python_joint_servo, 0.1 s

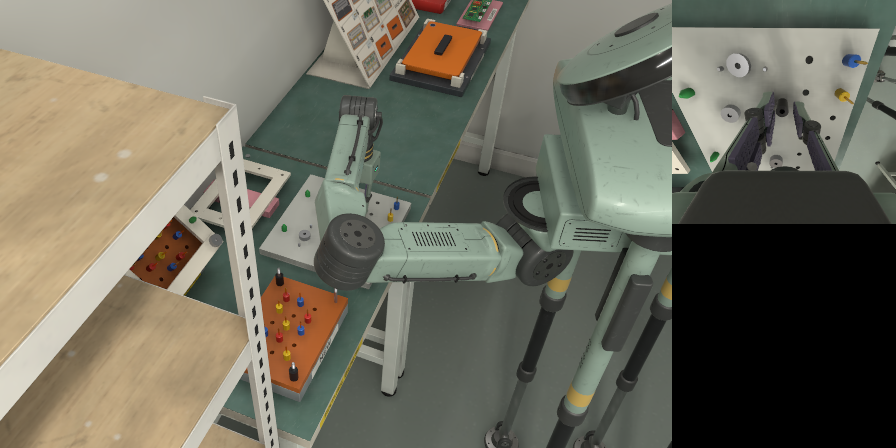R joints -29 106 81 122 -108 -89 14, 551 -227 30, 0 0 -100, -95 32 0, 24. Torso joints 569. Base. Camera 501 899 1094, 6 -71 -71, -100 -8 0
arm.servo_j([-0.502, 1.843, 1.416, 2.132, -1.882, -1.550, 0.249])
arm.gripper.move(0.024)
torso.move(0.569)
base.move(0.000, 0.000, 0.000)

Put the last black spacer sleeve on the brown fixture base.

arm.gripper.move(0.000)
